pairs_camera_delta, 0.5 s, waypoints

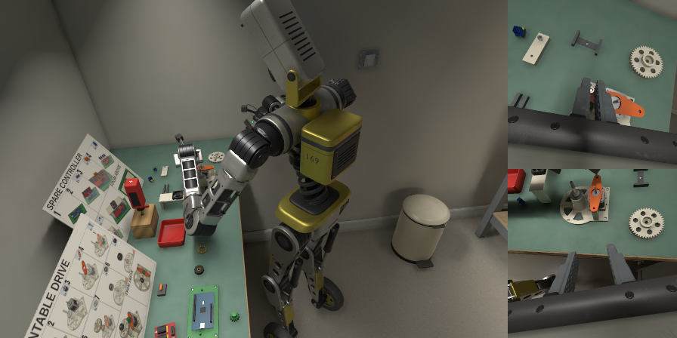R -52 -106 1386, -60 75 28, -34 -56 76, 42. L -273 -26 1391, -14 16 98, 97 -20 17, 8. Base. Camera 902, -6 -79 -61

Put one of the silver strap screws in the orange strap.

R: position x=+0 y=+0 z=+0 | L: position x=+0 y=+3 z=+4 grip=-8
